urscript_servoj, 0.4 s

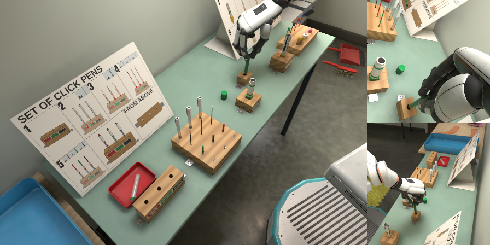R joints -2 19 94 25 67 -107, 654 172 138, 1 1 -100, 35 94 1, 2, tips 22 53 176, 34 77 178, 9 77 178, -14 58 82, -30 59 74. Torso joints 423. Camera 55 743 733, 57 -26 -78, -47 -88 -5
servoj([-0.0373, 0.3356, 1.6470, 0.4307, 1.1665, -1.8694])
rq_move(251)
set_thumb([0.022, 0.053, 0.176])
set_index([0.034, 0.077, 0.178])
set_middle([0.009, 0.077, 0.178])
set_ring([-0.014, 0.058, 0.082])
set_little([-0.030, 0.059, 0.074])
set_torso([0.423])

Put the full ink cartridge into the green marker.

servoj([-0.0502, 0.2646, 1.5349, 0.2927, 1.3730, -1.8358])
rq_move(255)
set_thumb([0.023, 0.062, 0.173])
set_index([0.032, 0.071, 0.176])
set_middle([0.009, 0.072, 0.176])
set_ring([-0.015, 0.060, 0.079])
set_little([-0.030, 0.059, 0.072])
